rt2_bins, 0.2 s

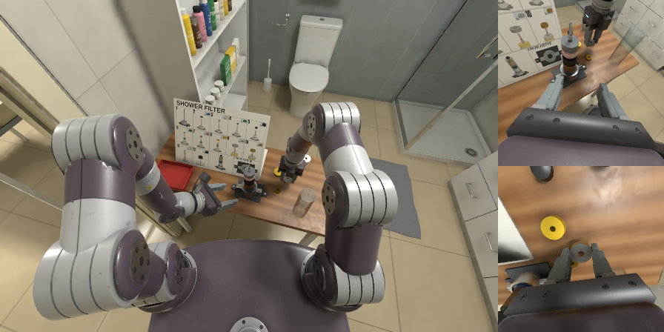R 462 -171 53, -1 0 -100, -28 -96 0, 39. L 323 74 176, 47 -63 -61, -81 -59 -1, 64. Base. Head 0 56. Camera 13 0 816, 56 0 -83, 0 -100 0

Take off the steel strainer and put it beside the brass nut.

0 128 126 108 128 128 126 177 128 128 128 128 128 128 81 128 128 128 128 128
